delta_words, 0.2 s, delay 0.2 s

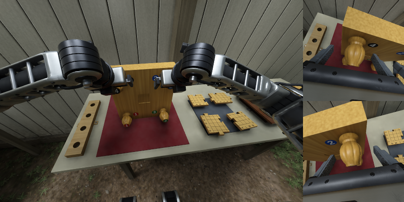R 76 243 356, -10 74 67, 99 1 14, 108. L -138 228 328, -5 73 69, 99 -7 15, 108. Base. Camera 1267, 0 68 73, 100 0 0

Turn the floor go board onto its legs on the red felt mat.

R right 61 down 50 near 44 tipnear 22 cw 6 tipleft 5 L left 35 up 25 near 33 tipnear 8 ccw 12 tipright 30 B500500500
